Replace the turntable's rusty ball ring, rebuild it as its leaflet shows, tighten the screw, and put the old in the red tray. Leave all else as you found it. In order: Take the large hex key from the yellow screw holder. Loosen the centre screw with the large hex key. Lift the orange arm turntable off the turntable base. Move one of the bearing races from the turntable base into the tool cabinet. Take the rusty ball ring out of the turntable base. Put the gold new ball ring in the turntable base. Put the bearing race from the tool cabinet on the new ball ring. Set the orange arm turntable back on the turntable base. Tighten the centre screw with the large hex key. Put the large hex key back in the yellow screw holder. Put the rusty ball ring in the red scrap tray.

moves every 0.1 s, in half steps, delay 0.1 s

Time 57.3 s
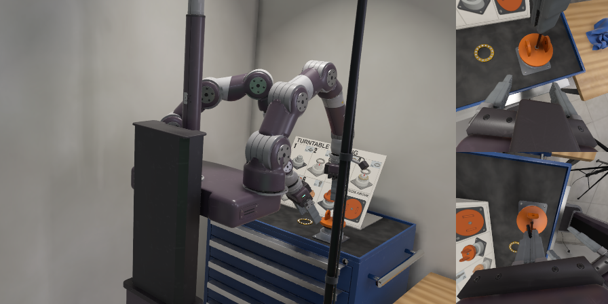C513 R602636668500600500469500405004e570527634 L580650659553582522538500407080e526537648

R496502498500376500500
R496500498500384500500
R497494500
R497488500501500502500
R496488501500562500500
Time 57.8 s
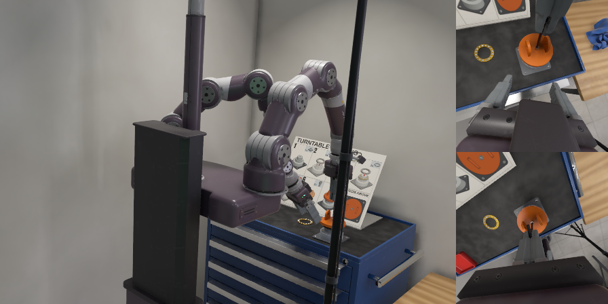C513 R602635668500600500549500413004e569527634 L580650659553582522538500407080e526537648

R496492501500602500500
R497496502499618498500
R497498502499622498500
R498500504499624498500
R498498504500624500500
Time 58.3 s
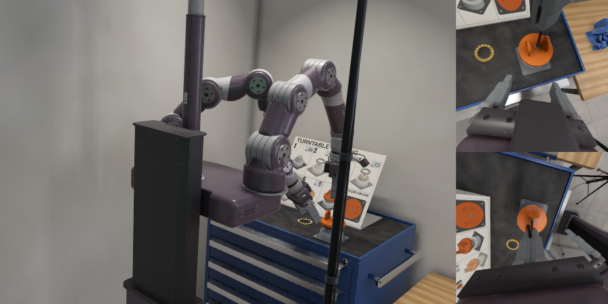C513 R602634668500600500457500410004e569526634 L579650659553582522538500407080e526537648

R498498501500624500500
R500498500500622500500
R500498500500624500500
R500498500500624500500
R500498500498622501500
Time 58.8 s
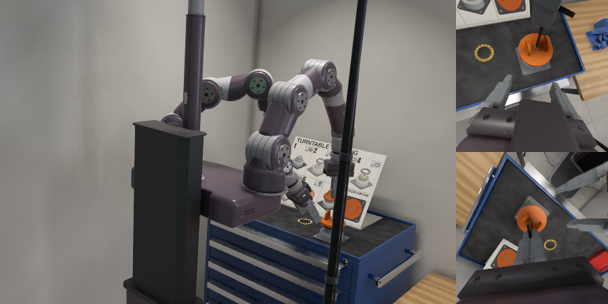C513 R602634669500600500400500499004e569526634 L580650659553582522538500407080e526537648

R499498498498624501500
R499498498499624498500
R498498497499616498500
R498498497500574500500
hold
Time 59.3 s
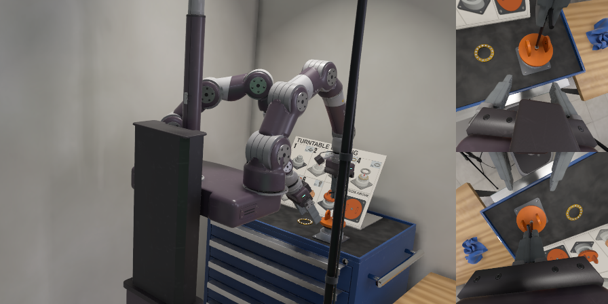C513 R603634669500600500451500587004e570527634 L580650659553582522538500407080e526537648

R497498500500504500500
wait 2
R497500500
R496504498
R496506498
R497504500
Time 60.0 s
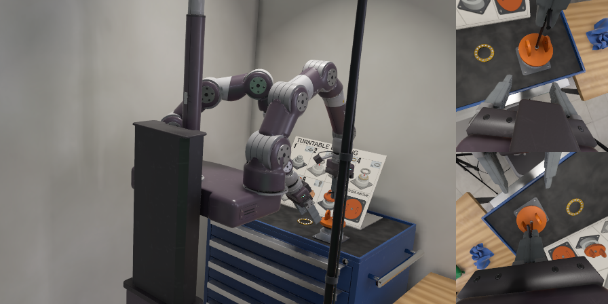C513 R603635668500600500455500589004e570527634 L580650659553582522538500407080e526537648

R497504500
R497504500500492500500
R496504501500452500500
R496502501500408500500
R494502502500386500500
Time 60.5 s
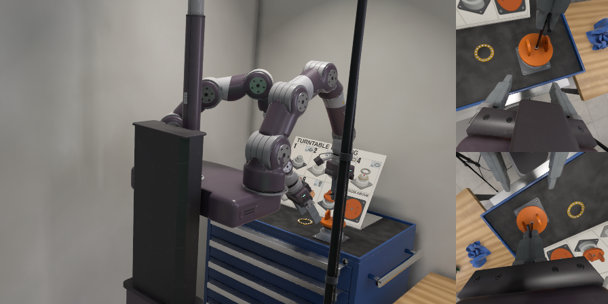C513 R603636668500600500444500583004e570528634 L579650659553582522538500407080e526537648

R494502502500382500500
R494502499501378502500
R494502499501380502500
R494502499500380500500
R494502499502380499500
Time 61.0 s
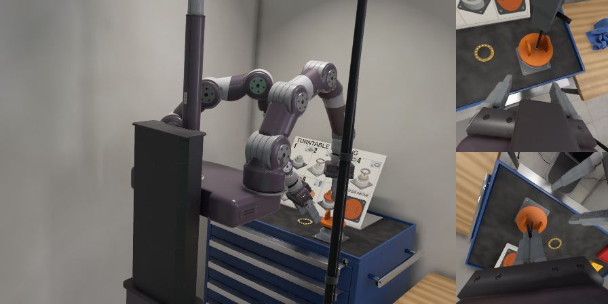C513 R602636669500600500400500492004e570527634 L579650659553582522538500407080e526537648

R493502498502380499500
R495502497500380500500
R495502497500380500500
R498500497500388500500
R496494498500428500500
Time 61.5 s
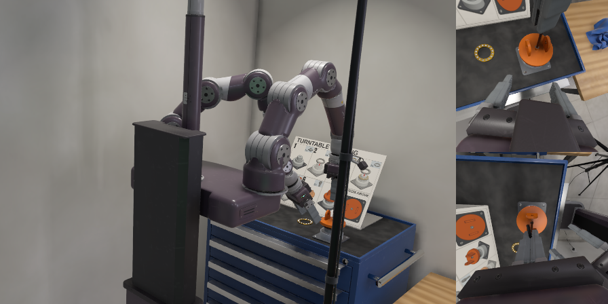C513 R602636668500600500461500408004e570527634 L579650659553582522538500407080e526537648

R496488498
R497486500500494500500
hold
hold
hold
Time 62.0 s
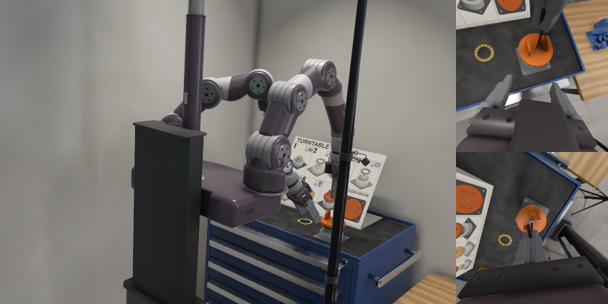C513 R602634668500600500492500400004e569526633 L580650659553582522538500407080e526537648

R497486500
R497470500
R500446497502502499500
R511432491502504496500
R543446473507512487500
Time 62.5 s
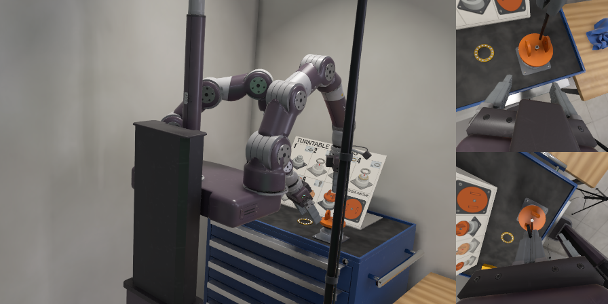C513 R602626668501600501491501400004e567523631 L580650659553582522538500407080e526537648

R577472456514522479500 L499498498500498500492
R597490445517528473500 L508500501500492500500
R602494442519528472500 L520500502498482501500
R594496445519526472500 L529500505498474501500
R584496451517524476500 L535502505500466503500
